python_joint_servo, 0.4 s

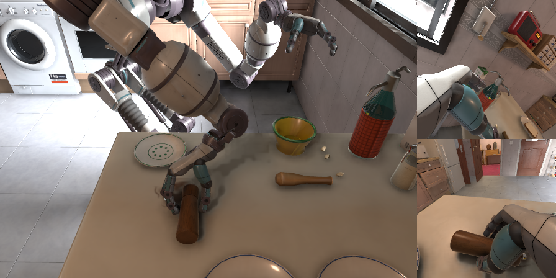R joints -18 135 19 106 -94 85 28, 654 -558 36, 34 -45 -83, -85 -52 -6, 51, tips 22 22 154, 30 93 155, 6 93 155. L joints 67 16 -14 131 24 -81 84, 743 44 282, 43 -81 -41, -90 -44 -6, 119, tips 21 13 152, 30 -130 154, 6 -130 154. Torso joints 292. Camera 971 -967 667, -42 67 -62, 85 53 0
right.servo_j([-0.309, 2.354, 0.325, 1.851, -1.642, 1.486, 0.496])
right.gripper.move(0.051)
right.move_thumb(0.022, 0.022, 0.154)
right.move_index(0.030, 0.093, 0.155)
right.move_middle(0.006, 0.093, 0.155)
left.servo_j([1.177, 0.284, -0.247, 2.289, 0.419, -1.411, 1.474])
left.gripper.move(0.119)
left.move_thumb(0.021, 0.013, 0.152)
left.move_index(0.030, -0.130, 0.154)
left.move_middle(0.006, -0.130, 0.154)
torso.move(0.292)

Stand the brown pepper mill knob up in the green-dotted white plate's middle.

right.gripper.move(0.028)
right.move_thumb(0.022, 0.033, 0.152)
right.move_index(0.030, 0.082, 0.153)
right.move_middle(0.006, 0.087, 0.153)
